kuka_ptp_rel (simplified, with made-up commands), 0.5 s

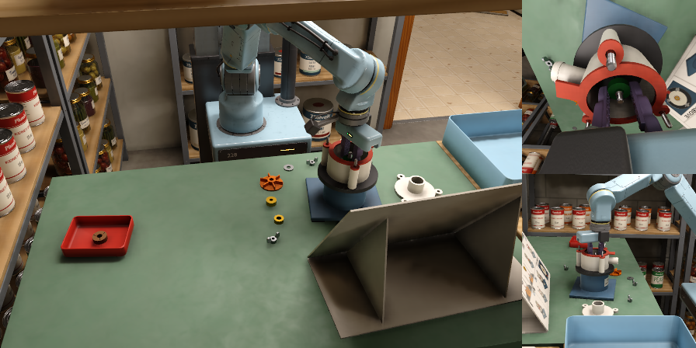R joints 10 37 47 83 -53 85 -96, 585 167 128, 0 -1 -100, 93 36 0, 27. Torso joints 423. Base. Camera 1390 -173 721, -78 14 -61, 17 98 1

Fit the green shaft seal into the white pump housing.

PTP_REL {A1 -0.09, A2 1.28, A3 -0.50, A4 2.09, A5 0.14, A6 -3.62, A7 2.42}
GRIP(1.3)
